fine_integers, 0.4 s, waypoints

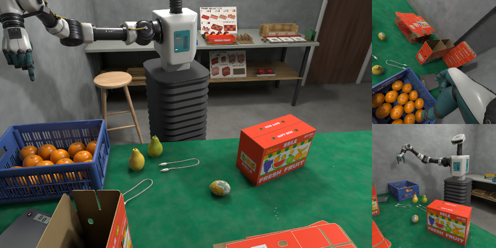R 351 -665 461, -3 -2 -100, 100 4 -3, 57, tips 15 -2 124, 16 95 125, 6 44 74, -10 40 67, -21 39 60. Base. Camera 1300 -520 781, -77 34 -55, 40 92 0
35059,-66472,46122,-21663,-22603,594,5683,1528,-229,12423,1558,9544,12505,593,4363,7420,-1016,3971,6666,-2119,3883,6027,0,0,0

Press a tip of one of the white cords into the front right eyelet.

32534,-65135,44100,-16812,-25232,4127,2954,1534,1608,10736,1607,7495,10776,593,4360,7402,-1022,3977,6622,-2080,3873,6000,0,0,0
